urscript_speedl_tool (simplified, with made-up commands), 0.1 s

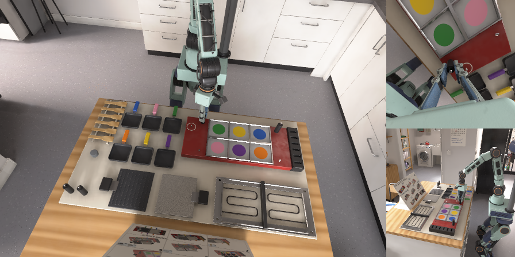R 77 803 632, 0 100 0, -42 0 -91, 20. Base. Camera 892, 3 82 57, 100 -4 0

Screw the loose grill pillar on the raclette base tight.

speedl(in_tool([0.004, 0.002, 0.000, 0.00, 0.00, 2.19]), a=5)
rq_move(235)
set_base([0.000, 0.000, 0.00])
